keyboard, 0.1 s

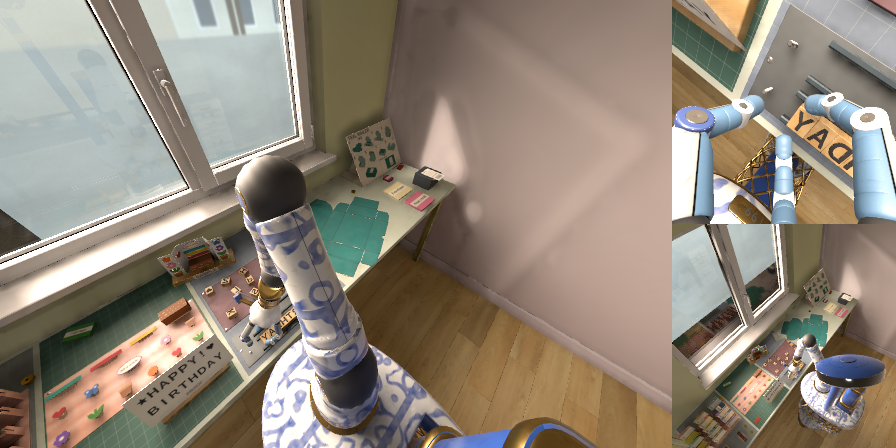R -234 723 253, -31 90 -32, 64 44 64, 43, tips 0 -29 147, 26 15 147, -26 15 147. Base. Head -46 44. Camera 1537, 0 69 72, 100 0 0

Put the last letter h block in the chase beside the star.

> a8 r2 w14 q1 x1
